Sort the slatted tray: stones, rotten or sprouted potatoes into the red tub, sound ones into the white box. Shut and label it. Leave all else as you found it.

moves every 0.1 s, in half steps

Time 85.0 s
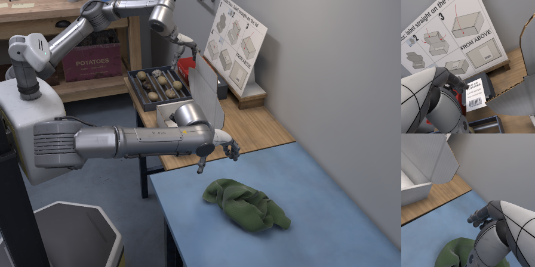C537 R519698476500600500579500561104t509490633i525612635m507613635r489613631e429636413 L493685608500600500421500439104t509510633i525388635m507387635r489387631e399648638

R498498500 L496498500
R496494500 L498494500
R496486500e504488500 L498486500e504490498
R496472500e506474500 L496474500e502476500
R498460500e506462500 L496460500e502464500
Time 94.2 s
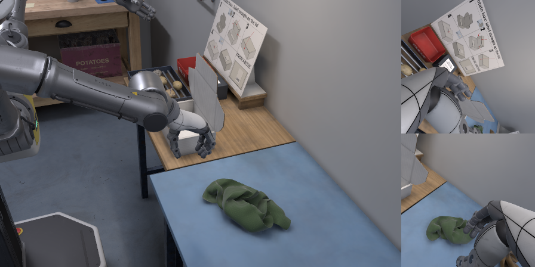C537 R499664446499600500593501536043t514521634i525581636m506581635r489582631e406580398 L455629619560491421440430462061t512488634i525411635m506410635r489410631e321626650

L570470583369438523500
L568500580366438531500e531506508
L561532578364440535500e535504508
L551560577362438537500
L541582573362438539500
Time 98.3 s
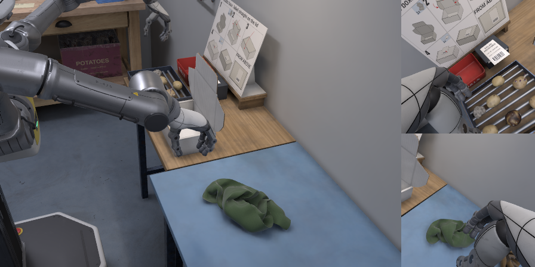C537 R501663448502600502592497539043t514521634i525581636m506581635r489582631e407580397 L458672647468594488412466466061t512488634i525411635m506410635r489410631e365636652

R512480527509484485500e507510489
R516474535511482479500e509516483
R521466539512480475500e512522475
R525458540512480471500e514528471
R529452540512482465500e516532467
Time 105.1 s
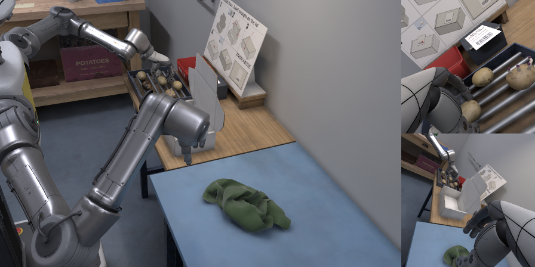C537 R500664445502599514515486598043t514521634i525581636m506581635r489581631e439666372 L466723641500600500407500463040t514478634i525423635m506422636r489422631e356663655

Lt501496500i500504500m500499500r500505500
Li500504500r500505500
Lt500501500i501500500m500501500
Lt500497499i500502499m500502499
Lt500492499i499504499m500503499
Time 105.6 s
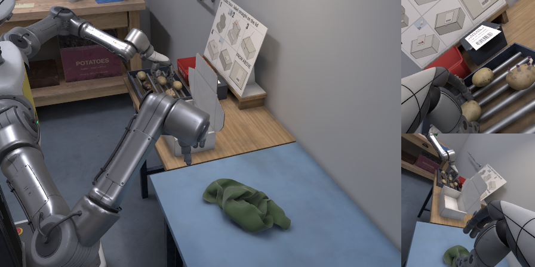C537 R500664445502599514515486598043t514521634i525581636m506581635r489581631e439666372 L466723641500600500407500463038t514477634i525425635m507422635r489427632e356663655

Lt500492499
Lt500493499m500502500
L498474500t500493499i500505499m500503500
L498428500t500493499
L499400492t500492499r500502499
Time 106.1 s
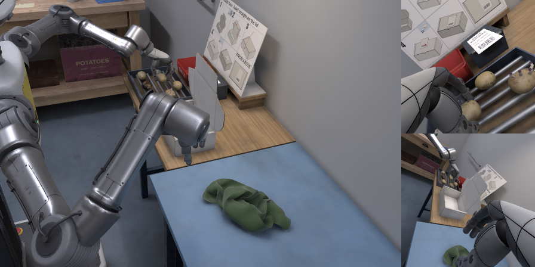C537 R500664446502599514515486598043t514521634i525581636m506581635r489581631e439666372 L466716641500600500407500463036t514476634i525426635m507423635r489427632e356660656

L502400478500502500500t500491498m500503499e512452499
Re502500502 L509422451502516498500t500490498i499505499e520464497
L517450421506538498500t501489498i499506499r500501500e530482494
L521476394510554497500t500489498m500503499e541498491
L526486378510558495500t500489498
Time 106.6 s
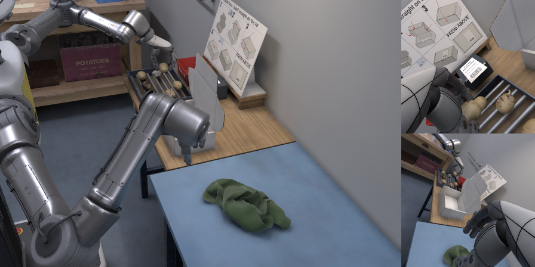C537 R500664445502599514515486598043t514521634i525581636m506581635r489581631e439666372 L470699624502600504401502486035t514476634i525426635m507423635r489428631e361652655

L527492370508558495500t500489498
L529494368508558495500t500489498
L533496369508560495500t500489498
L539500373508560495500t500489498e586506466
L544502375508560495500t500489498
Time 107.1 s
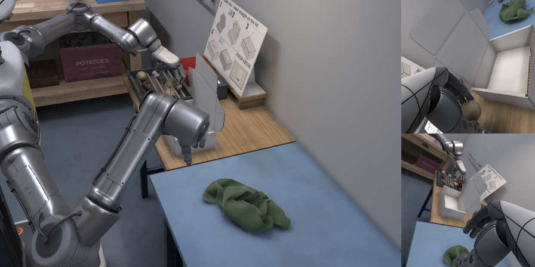C537 R500664445502599514515486598043t514521634i525581636m506581635r489581631e440666372 L480698590509599510409505541035t514476634i525426635m507423635r489428631e381655649

L548502376508558495500t500489498
L550502376508558495500t500489498
L550504378508558495500t500489498
L550506384508560493500t500489498
L549510392508560493500t500489498
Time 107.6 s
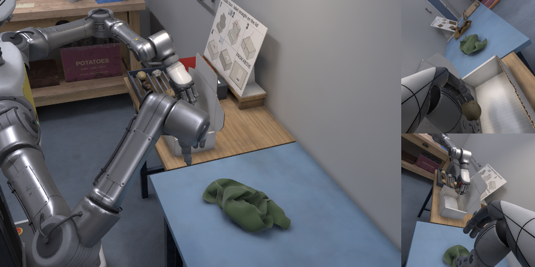C537 R500664445502599514515486598043t514521634i525581636m506581635r489581631e440666372 L494700557518598511444501583035t514476634i525426635m507423635r489428631e407655632

L543528419506546496500t500489498e565508431
L535556454502522498500t500489498e541530451
L527580484500506498500t500489498e520548471
L522594502t500489498e511558479
L519586509t500489498e505554484
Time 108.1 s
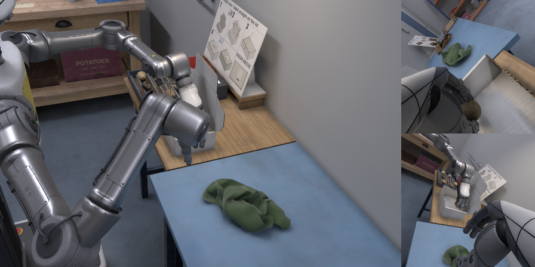C537 R500664445502599514515486598043t514521634i525581636m506581635r489581631e439666372 L504716545522597509464500593035t514475634i525426635m507423635r489428631e418663620

L513566509t500489498e505540486
R496498500 L506540506t500489498
L500516504t500489498
Lt500489498
Lt500489498
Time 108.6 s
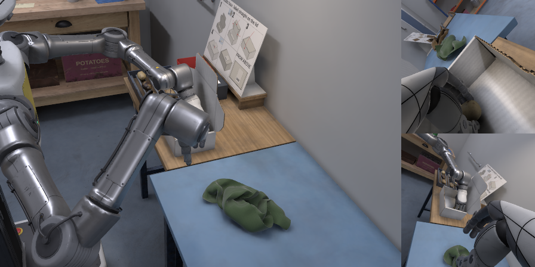C537 R500664445502599514515486598043t514521634i525581636m506581635r489581631e439666372 L506726546522597509463500593035t514475634i525426635m507423635r489428631e418668618

Lt500489498
Lt499489498
Lt499489498
L498498504t499489498
Lt499489498
Lt499489498
L496496500t499489498
Lt499489498
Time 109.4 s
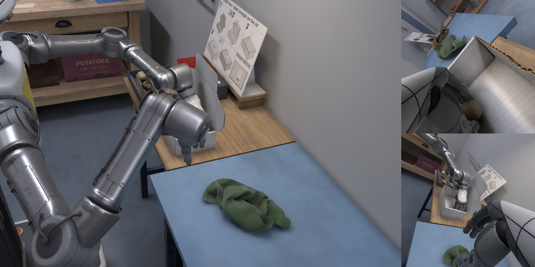C537 R500664445502599514515486598043t514521634i525581636m506581635r489581631e439666372 L506726546522597509463500593035t514475634i525426635m507423635r489428631e418668619

Lt499492498i500504499
Lt500497500i500501500m500501500r500501500
Lt500501500i500499500m500499500r500499500
hold
Li500499500m500499500r500498500
Lt500501500i500499500m500499500
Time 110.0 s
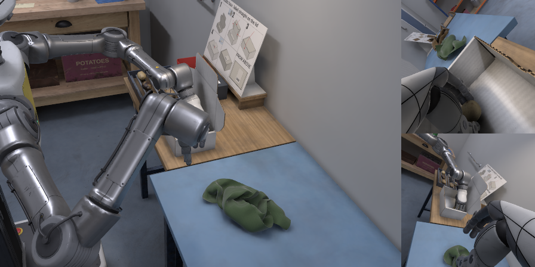C537 R500664445502599514515486598043t514521634i525581636m506581635r489581631e439666372 L506726546523597509463500593038t514477634i525424635m507422635r489426631e418668619

Lt500503500i500497500m500497500r500497500
Lt499505500i500493500m500495500r500493500
Lt499503500i500494500m500497500r500491500
Lm500498500
hold
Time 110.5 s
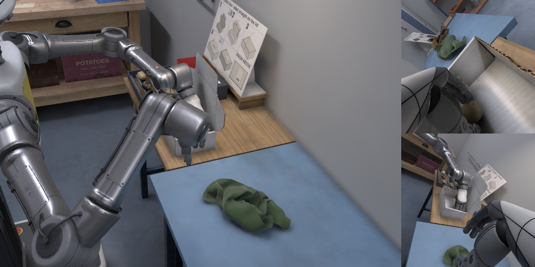C537 R500664445502599514515486598043t514521634i525581636m506581635r489581631e439666372 L506726546523597509463500593048t513481634i525417636m507417635r489417632e418668619

L496490500
L492476499
L484438495
L476406496
L468398506498496500500
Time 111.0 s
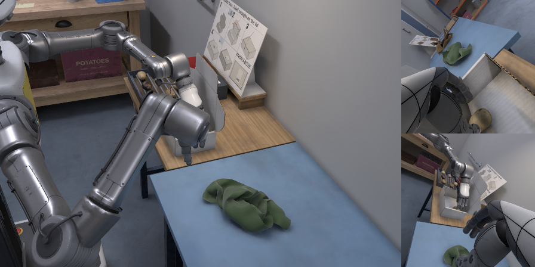C537 R500664445502599514515486598043t514521634i525581636m506581635r489581631e439666372 L503711545523597509463500593048t513481634i525417636m507417635r489416632e417662621

L464412525496488502500
L458442561494470504500
L450472594492452505500
L446488612490444505500e419494574
L446492618490444505500
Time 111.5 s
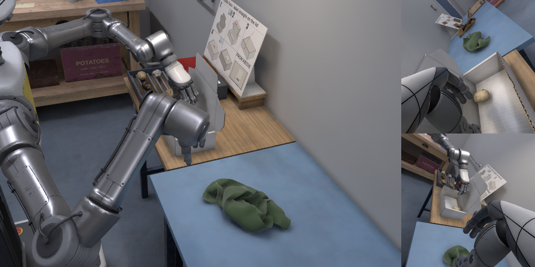C537 R500664446502599514515486598043t514521634i525581636m506581635r489581631e439666372 L490700566517598510432505573048t513481634i525417636m507417635r489416632e402656637

L446492618492444505500
L448492614492444505500
L455494605490442505500
L463498597490440507500
L475500580490432507500
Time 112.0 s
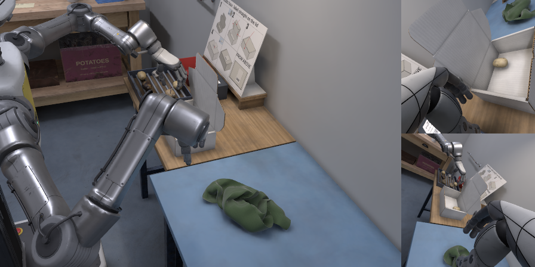C537 R500664445502599514515486598043t514521634i525581636m506581635r489581631e440666372 L478699594508599507404506526048t513481634i525417636m507417635r489416632e379656649

L486504565488424507500
L496510556488422507500
L502518556490424507500e516512493
L502530556494446504500
L502538552496470502500
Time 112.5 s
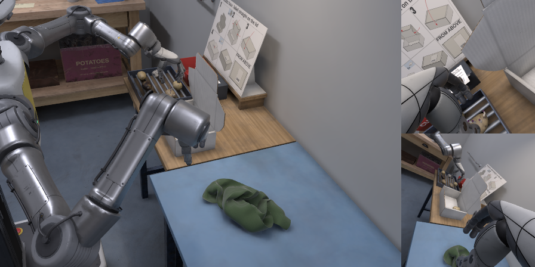C537 R500664445502599514515486598043t514521634i525581636m506581635r489581631e439666372 L477704609501600500406501466048t513481634i525417636m507417635r489416632e378659650

L498530534498486502500
hold
L498500500502500500500
hold
L498502500t500501500i500499500m500499500r500499500
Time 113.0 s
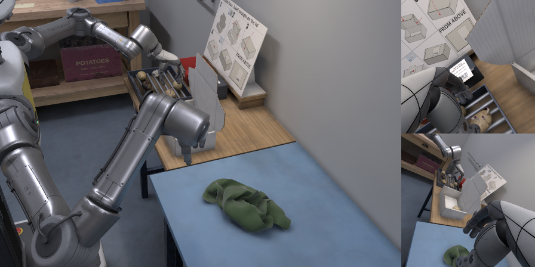C537 R500664445502599514515486598043t514521634i525581636m506581635r489581631e439666372 L478707612500600500407500463048t513481634i525417636m507417635r489416632e377661650

L500524502t499504500i500495500m500496500r500496500
L500546502t499506500i500494500m500494500r500494500
L500554500
L498550500
L498542500
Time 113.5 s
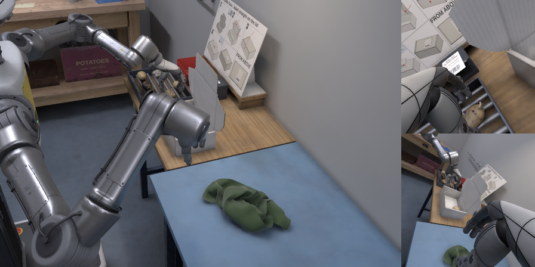C537 R500664445502599514515486598043t514521634i525581636m506581635r489581631e439666372 L478719612500600500407500463060t512487634i525411636m507411635r489410632e377667649

L496534500
L498520500
hold
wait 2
Lt501495500i500503500m500504500r500503500
Lt501494500i500505500m500505500r500505500
